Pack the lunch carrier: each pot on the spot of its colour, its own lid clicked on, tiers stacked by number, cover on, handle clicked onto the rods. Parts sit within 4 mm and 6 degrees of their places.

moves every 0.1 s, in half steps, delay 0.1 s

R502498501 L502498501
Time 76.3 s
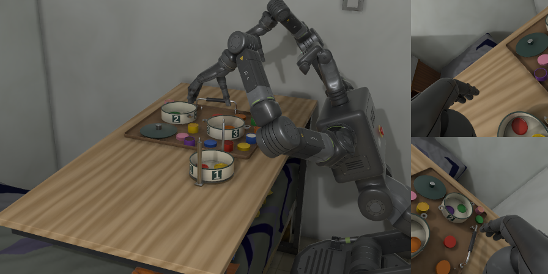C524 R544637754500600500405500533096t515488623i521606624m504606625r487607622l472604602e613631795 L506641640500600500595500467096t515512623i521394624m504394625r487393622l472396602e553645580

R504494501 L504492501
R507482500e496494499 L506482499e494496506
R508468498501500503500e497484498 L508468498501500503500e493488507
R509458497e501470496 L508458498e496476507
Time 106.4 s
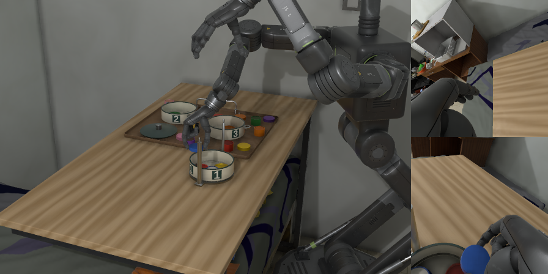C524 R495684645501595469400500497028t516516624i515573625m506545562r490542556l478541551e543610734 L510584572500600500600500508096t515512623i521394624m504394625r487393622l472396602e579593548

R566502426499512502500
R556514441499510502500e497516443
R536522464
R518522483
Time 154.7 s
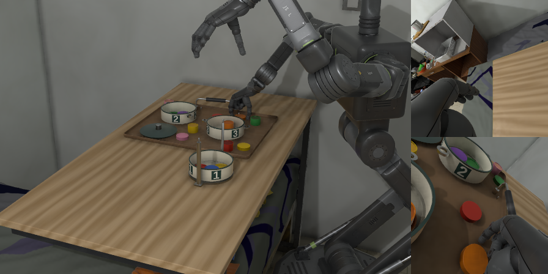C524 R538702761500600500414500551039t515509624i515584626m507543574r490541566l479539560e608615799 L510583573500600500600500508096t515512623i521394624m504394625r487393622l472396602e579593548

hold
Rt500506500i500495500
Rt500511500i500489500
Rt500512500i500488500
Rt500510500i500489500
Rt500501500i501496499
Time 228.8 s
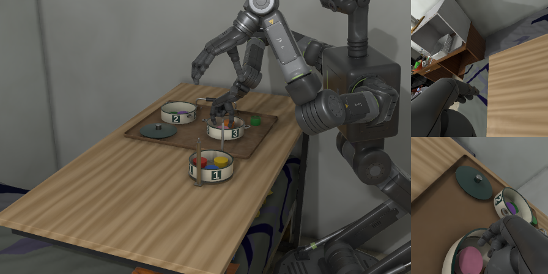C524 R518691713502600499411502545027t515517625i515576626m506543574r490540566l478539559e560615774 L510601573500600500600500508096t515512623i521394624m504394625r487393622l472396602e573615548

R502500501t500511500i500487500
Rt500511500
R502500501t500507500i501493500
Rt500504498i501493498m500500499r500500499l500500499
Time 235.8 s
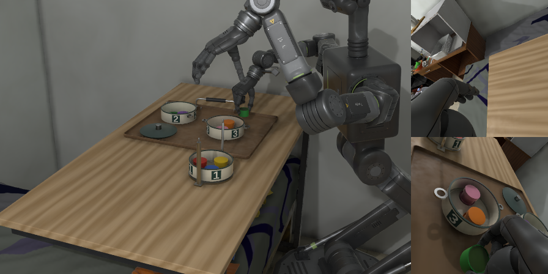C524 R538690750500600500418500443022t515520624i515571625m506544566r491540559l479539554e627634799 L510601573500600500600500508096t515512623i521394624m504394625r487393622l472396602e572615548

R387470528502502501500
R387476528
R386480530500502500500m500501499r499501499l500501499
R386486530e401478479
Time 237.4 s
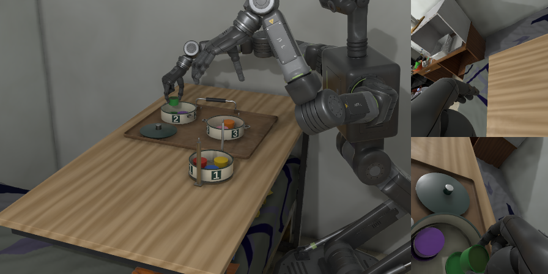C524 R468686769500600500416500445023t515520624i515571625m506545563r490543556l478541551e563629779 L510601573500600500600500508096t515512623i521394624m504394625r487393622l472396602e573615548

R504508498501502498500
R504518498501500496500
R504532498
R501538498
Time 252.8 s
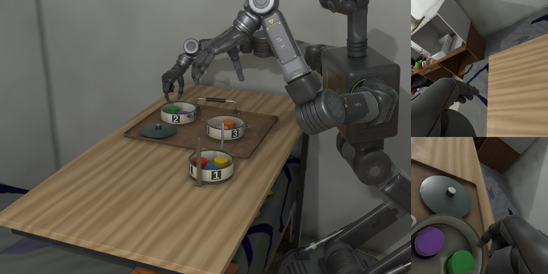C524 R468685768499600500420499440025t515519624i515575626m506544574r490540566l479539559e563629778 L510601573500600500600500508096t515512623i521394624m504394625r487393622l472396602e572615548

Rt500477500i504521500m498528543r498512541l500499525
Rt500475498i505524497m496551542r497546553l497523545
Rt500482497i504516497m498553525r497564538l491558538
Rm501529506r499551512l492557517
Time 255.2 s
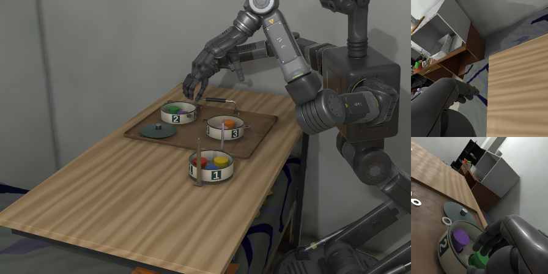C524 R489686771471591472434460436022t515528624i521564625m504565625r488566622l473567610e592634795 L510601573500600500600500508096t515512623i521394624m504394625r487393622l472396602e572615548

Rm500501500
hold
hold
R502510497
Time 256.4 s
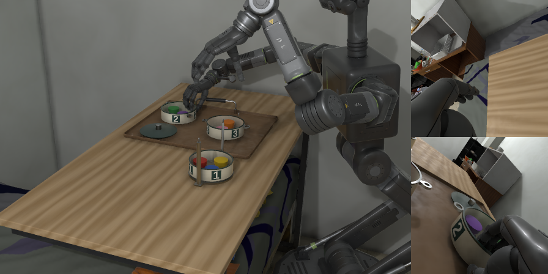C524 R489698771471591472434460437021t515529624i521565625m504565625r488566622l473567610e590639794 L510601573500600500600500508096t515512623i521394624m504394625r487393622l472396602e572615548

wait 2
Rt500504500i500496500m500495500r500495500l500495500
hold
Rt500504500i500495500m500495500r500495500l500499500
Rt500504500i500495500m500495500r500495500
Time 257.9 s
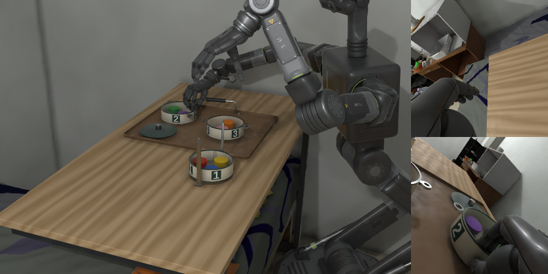C524 R489698771471592472434460437000t516538624i521555626m504553624r487554622l472564609e590639794 L510601573500600500600500508096t515512623i521394624m504394625r487393622l472396602e572615548

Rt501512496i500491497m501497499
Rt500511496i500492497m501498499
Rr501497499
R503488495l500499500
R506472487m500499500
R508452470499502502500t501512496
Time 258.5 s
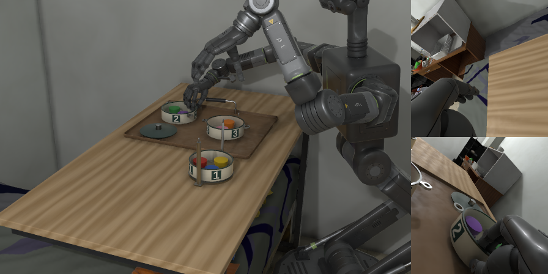C524 R490697771471592472434460437001t516538624i521554626m505552624r488553622l472564609e590639794 L510601573500600500600500508096t515512623i521394624m504394625r487393622l472396602e572615548

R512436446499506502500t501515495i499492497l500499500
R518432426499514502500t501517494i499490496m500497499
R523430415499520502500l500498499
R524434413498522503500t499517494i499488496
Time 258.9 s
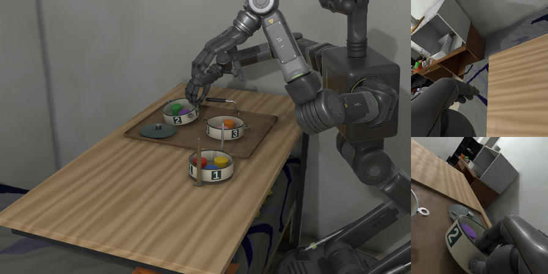C524 R492688762470592474431461440002t517537624i521556626m504552625r488553622l472564610e596635797 L510601573500600500600500508096t515512623i521394624m504394625r487393622l472396602e572615548

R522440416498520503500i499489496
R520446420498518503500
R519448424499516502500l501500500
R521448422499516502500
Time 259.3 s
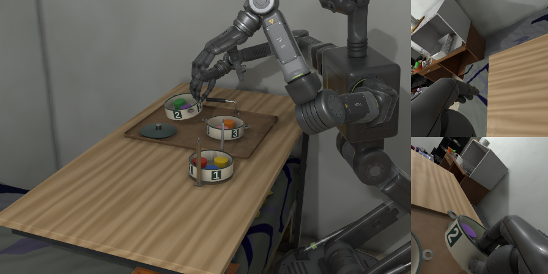C524 R496676744466592479423460451002t516537624i520556626m504551625r488553622l472563609e601632798 L510601573500600500600500508096t515512623i521394624m504394625r487393622l472396602e572615548

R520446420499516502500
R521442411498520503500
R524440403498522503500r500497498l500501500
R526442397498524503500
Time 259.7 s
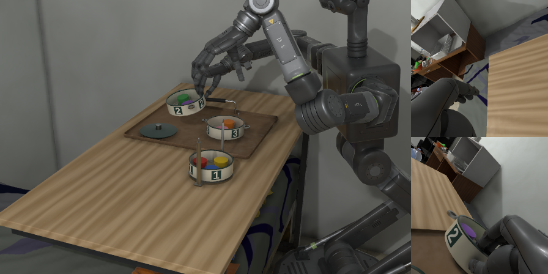C524 R500666727464592483417460461002t516537624i520555626m504551625r488553622l473564609e598631797 L510601573500600500600500508096t515512623i521394624m504394625r487393622l472396602e572615548

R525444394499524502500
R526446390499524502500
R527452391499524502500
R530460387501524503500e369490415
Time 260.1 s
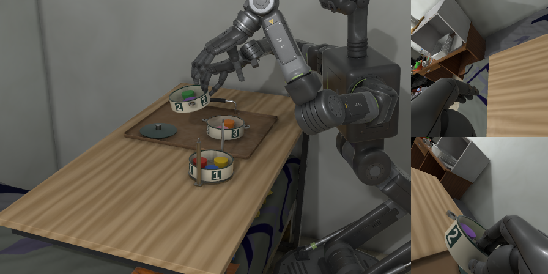C524 R504657709462592488412460473002t516537624i520555626m504551625r487554622l473565609e581632791 L510601573500600500600500508096t515512623i521394624m504394625r487393622l472396602e572615548

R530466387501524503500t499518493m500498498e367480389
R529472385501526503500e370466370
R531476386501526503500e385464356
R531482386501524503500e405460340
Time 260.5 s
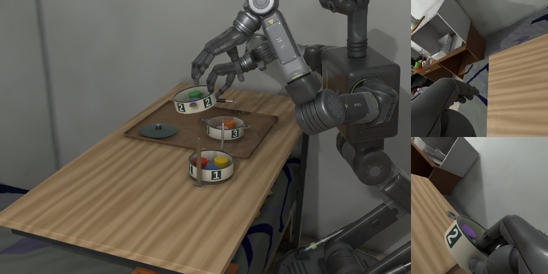C524 R510651683460591495409459490002t516537624i520555626m504552624r487554622l473565609e555628770 L510601573500600500600500508096t515512623i521394624m504394625r487393622l472396602e572615548

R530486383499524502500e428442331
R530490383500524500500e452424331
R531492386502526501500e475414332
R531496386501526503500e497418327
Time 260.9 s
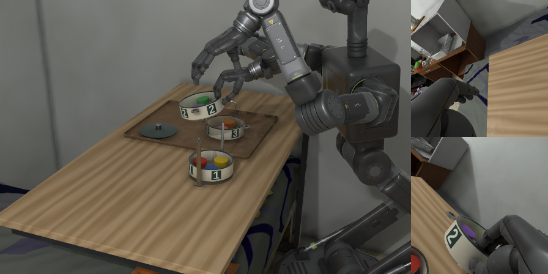C524 R516649660460592502409460506002t516537624i520555626m504552624r487554622l473565609e540617738 L510601572500600500600500508096t515512623i521394624m504394625r487393622l472396602e573615548

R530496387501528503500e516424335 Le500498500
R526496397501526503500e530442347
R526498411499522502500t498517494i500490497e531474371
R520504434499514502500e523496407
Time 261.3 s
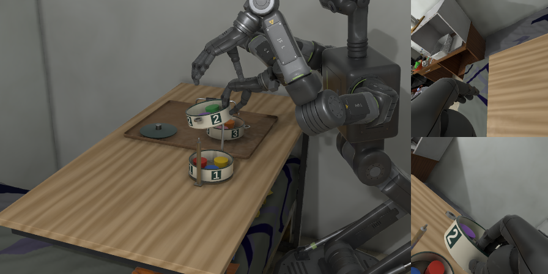C524 R521649638460591510412459523002t515537624i520555626m504552624r487554622l473565609e542603706 L510601572500600500600500508096t515512623i521394624m504394625r487393622l472396602e573614548

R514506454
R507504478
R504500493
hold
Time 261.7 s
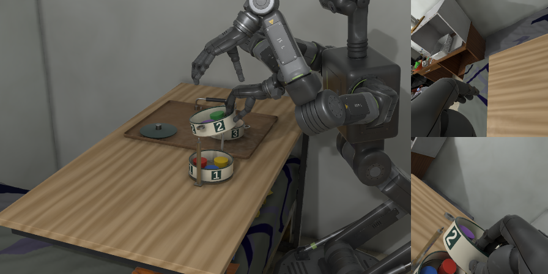C524 R523651629461591512413460527003t515536624i521556626m504552624r487554622l473565609e545603693 L510601572500600500600500508096t515512623i521394624m504394625r487393622l472396602e572614548

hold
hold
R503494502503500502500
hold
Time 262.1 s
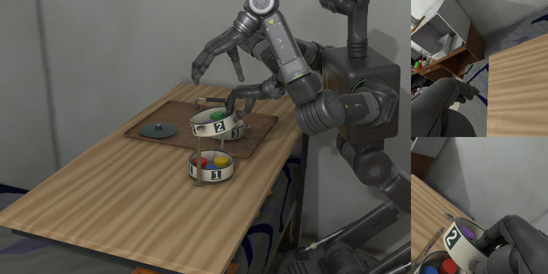C524 R523651629461591511413460527003t515536624i521556626m504552624r487554622l473565609e545603692 L510601572500600500600500508096t515512623i521394624m504394625r487393622l472396602e572614548

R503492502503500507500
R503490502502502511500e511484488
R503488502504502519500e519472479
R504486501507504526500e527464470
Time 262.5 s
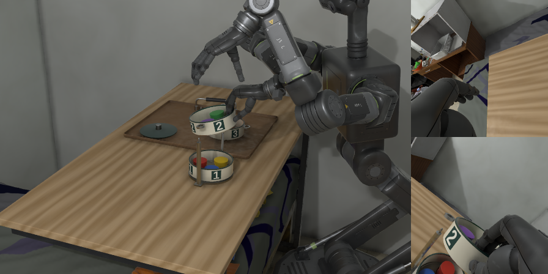C524 R523650630457590513415455527003t515536624i521556626m504552624r487554622l473565609e546602691 L510601572500600500600500508096t515512623i521394624m504394625r487393622l472396602e572614548

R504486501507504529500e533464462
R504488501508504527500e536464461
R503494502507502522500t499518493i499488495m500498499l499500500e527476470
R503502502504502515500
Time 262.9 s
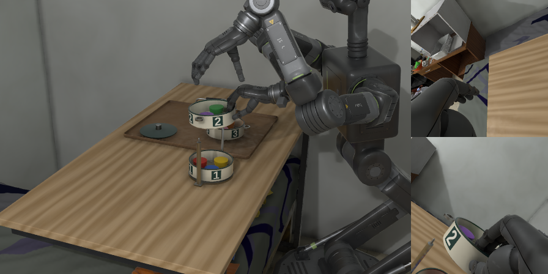C524 R523648629443580518425440526003t515536624i521556626m504552624r487554622l473565609e551595685 L510601572500600500600500508096t515512623i521394624m504394625r487393622l472396602e573614548

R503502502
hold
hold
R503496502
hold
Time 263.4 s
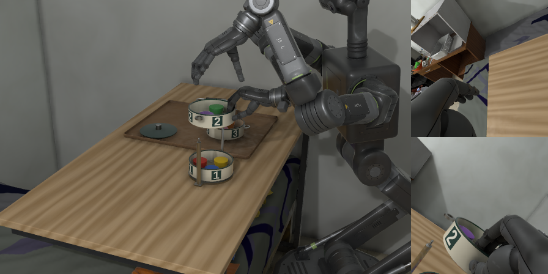C524 R523649629440578519427437526002t515536624i521556626m504552624r487554622l472566609e553594683 L510601572500600500600500508096t515512623i521394624m504394625r487393622l472396602e572614548

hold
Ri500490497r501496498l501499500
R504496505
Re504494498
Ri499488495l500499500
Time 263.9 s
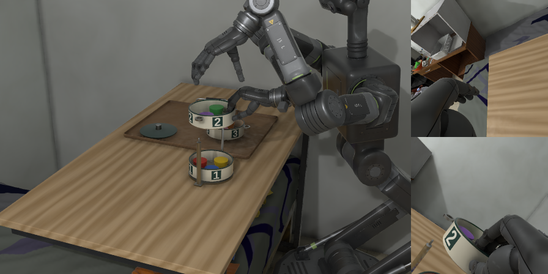C524 R523649630440578519427437526003t515536624i522557626m504552625r487554622l473566609e553594683 L510601572500600500600500508096t515512623i521394624m504394625r487393622l472396602e572614548

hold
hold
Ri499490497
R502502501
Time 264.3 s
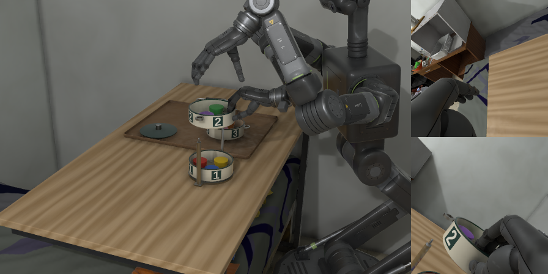C524 R523649630440578519427437526002t515536624i522555625m504552625r487554622l472566609e553594683 L510601572500600500600500508096t515512623i521394624m504394625r487393622l472396602e573614548

R502510501501502503500
R502522501501504503500e501514484
R503532502e499520483
R502540504e496526485
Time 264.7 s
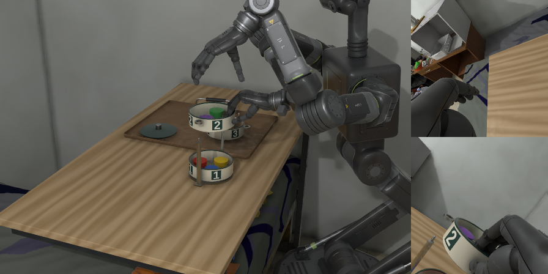C524 R523653630440578520428437528003t515536624i522556626m504552625r488554622l472566609e553596681 L510601572500600500600500508096t515512623i521394624m504394625r487393622l472396602e573614548

R502544504e493528488
R501532503e496524488
R503516502e499514490
Re503504492
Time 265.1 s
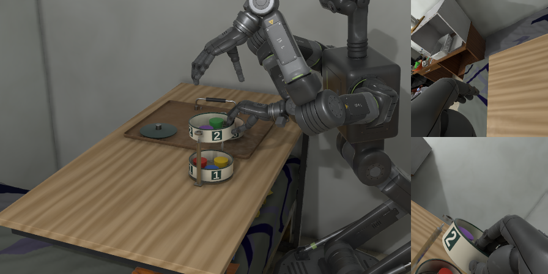C524 R523661630440578520428437528003t515536624i522556626m504552625r487554622l472566609e552601679 L510601572500600500600500508096t515512623i521394624m504394625r487393622l472396602e572614548

hold
hold
Ri499488495r501497498
hold
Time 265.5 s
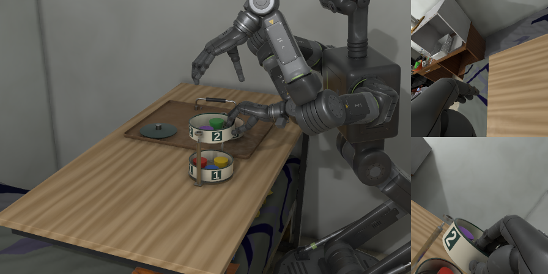C524 R523661630440577520428437528003t515536624i522556626m504552625r488554622l472566609e552601679 L510601572500600500600500508096t515512623i521394624m504394625r487393622l472396602e573614548

hold
R502494504
R500494507 B499503500
R498494513 B498505500
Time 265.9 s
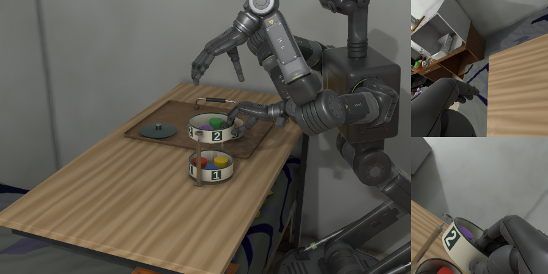C524 R523661630440578520428437528003t515536624i522555626m504552625r488555622l473566609e552601679 L510601572500600500600500508096t515512623i521394624m504394625r487393622l472396602e573614548

R497496515 B498507500
R496496517 B497508500
R493496522 B496510500
R492496526 B496511500
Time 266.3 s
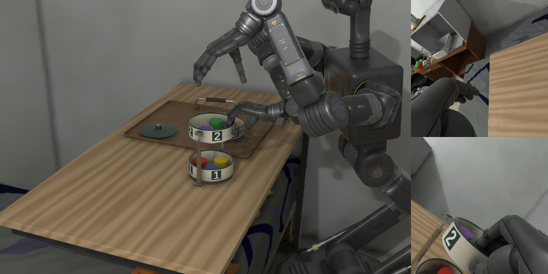C524 R523661630440578520428437528003t515536624i522555626m504552625r488555622l473566609e552601678 L512601569500600500600500508096t515512623i521394624m504394625r487393622l472396602e574614545

R493494529t500518493r500498499 B496513500
R490496529 B495514500
R489496531 B495514500
R489494534e494490523 B495515500
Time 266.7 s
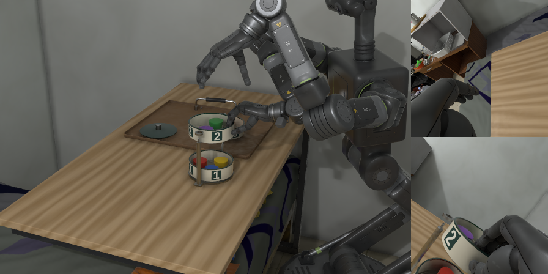C524 R523661630440578520427437528003t515536624i522555626m504552625r488555622l473566609e552600678 L514601564500600500600500508096t515512623i521394624m504394625r487393622l472396602e576614540

R488494535e496486524 B495515500
R488494533 B495515500
R488496533 B495515500
R488494533 B495515500
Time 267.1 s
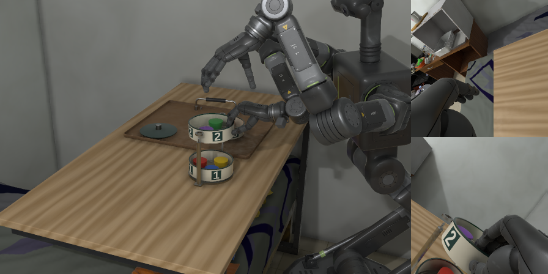C524 R523661630440578520428437528003t515536624i522555626m504552625r488555622l473566609e554598677 L517601558500600500600500508096t515512623i521394624m504394625r487393622l472396602e579614534

R491496532 B495514500
R493496529 B495513500
R491496528 B495512500
R493494524 B496510500
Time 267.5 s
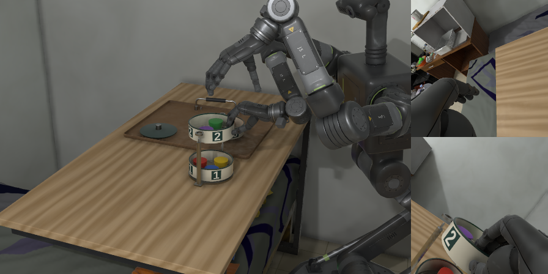C524 R523661630440578520428437528003t515536624i522555626m504552625r488555622l473566609e555597677 L519601552500600500600500508096t515512623i521394624m504394625r487393622l472396602e582614528

R494494520 B497509500
R495496518 B498508500
R497496512e501494506 B498506500
R498496511e502496501
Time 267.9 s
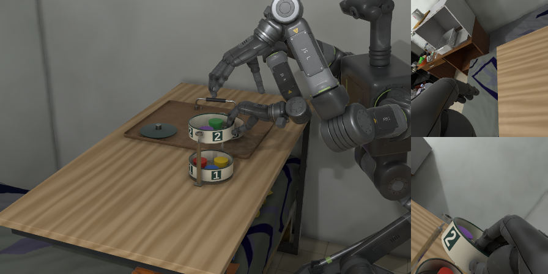C524 R523661630440578520428437528003t515536624i522555626m504552625r488556622l473566609e556596677 L521601549500600500600500508096t515512623i521394624m504394625r487393622l472396602e583614524

Re501498498 B499502500
hold
R503496502t501518494i498490497r500497498l501498500
hold
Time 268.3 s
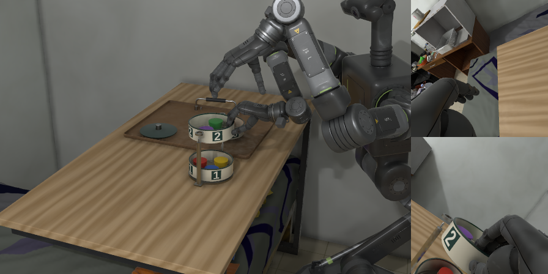C524 R523661630440578520428437528003t515536624i522555626m504552625r488555622l473566609e556596677 L521601548500600500600500508096t515512623i521394624m504394625r487393622l472396602e584614523

hold
hold
R503496502i500487495r500498499l500499500
R503500502502500504500e494514498
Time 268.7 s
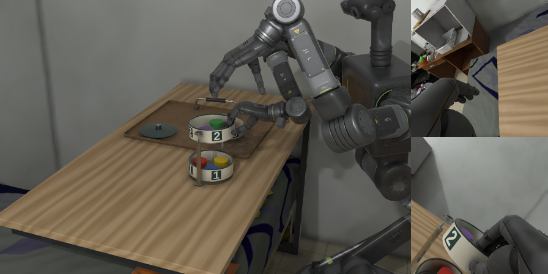C524 R523661630440578520428437528004t515536624i520557626m504552625r488555621l473565609e556596677 L521601547500600500600500508096t515512623i521394624m504394625r487393622l472396602e584614523

R504506501504498505500e491518499
R503508499504498505500e491524496
R503508499503498507500e491524496
R503508502503500507500e491526496
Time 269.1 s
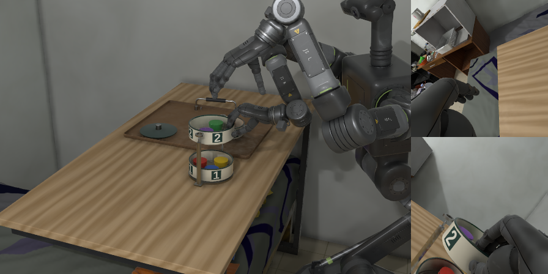C524 R523663630439576521428435526003t515536624i520556626m504552625r487555621l473565610e555599677 L521601547500600500600500508096t515512623i521394624m504394625r487393622l472396602e584614523

R503508502
R503508502502500504500
R502506501
R503506502
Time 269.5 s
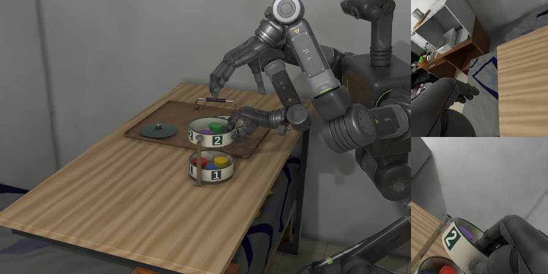C524 R523665630437575521430434525003t515536624i520556626m504552625r487555622l473565610e554603676 L521601547500600500600500508096t515512623i521394624m504394625r487393622l472396602e584614523

R503508502
R502508501i500489496l499498499
R502508501
R502506501
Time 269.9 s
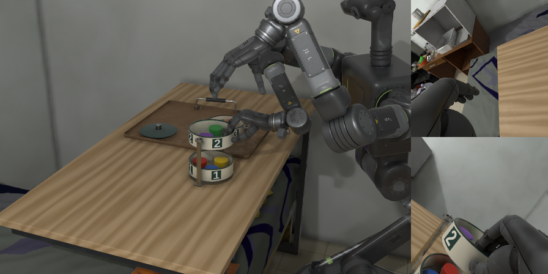C524 R523668630437575522430434525003t515536624i521556626m504552625r487555621l472564609e553605675 L521601547500600500600500508096t515512623i521394624m504394625r487393622l472396602e584614523

R503506502
R503506502
R503508502
R503508502
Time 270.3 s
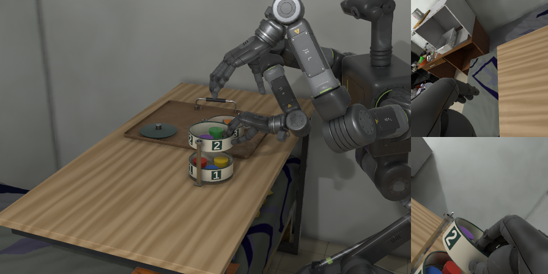C524 R523670630437575521430433525003t515536624i521556626m504552625r487555621l472564609e553607675 L521601548500600500600500508096t515512623i521394624m504394625r487393622l472396602e584614523

R503506502
hold
R502498501
hold
